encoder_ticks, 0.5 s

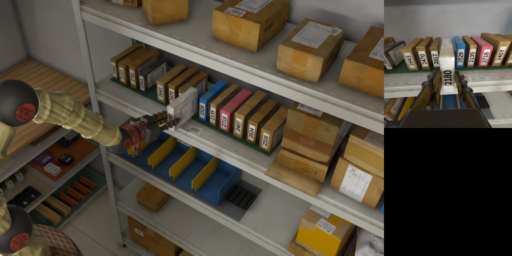R joints 6 -14 56 102 -8 -35 5, 694 -41 459, 94 -1 -34, -1 -100 0, 31. Torso joints 395. Base. Camera -233 -797 1483, 61 43 -67, 58 -81 0
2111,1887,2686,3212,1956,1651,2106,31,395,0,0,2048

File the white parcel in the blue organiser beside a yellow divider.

2124,1746,2717,3395,1921,1580,2114,0,395,0,0,2048
